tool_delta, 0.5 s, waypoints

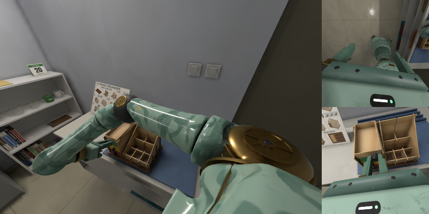R -261 439 351, 39 55 74, 91 -9 -41, 17. L -410 201 -42, 0 100 0, 62 0 78, 110. Base. Head -51 33. Camera 615, 0 54 84, 100 0 0

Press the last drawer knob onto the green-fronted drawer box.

R456475525507520508483 L500500500500500500500 B500500500
